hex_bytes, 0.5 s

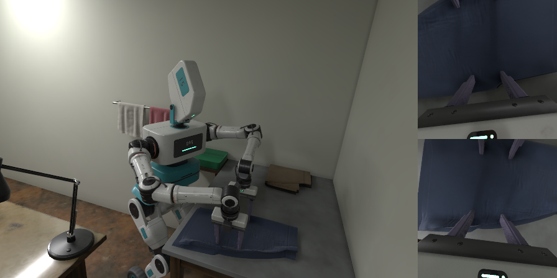R 125 723 828, 8 97 22, 95 0 -33, 76. L 189 731 1011, -2 100 -6, -95 0 32, 76. Base. Camera 751, 2 32 95, 100 -6 0

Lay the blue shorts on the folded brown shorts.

80180083C80080080067680280084B80080080068A800800800
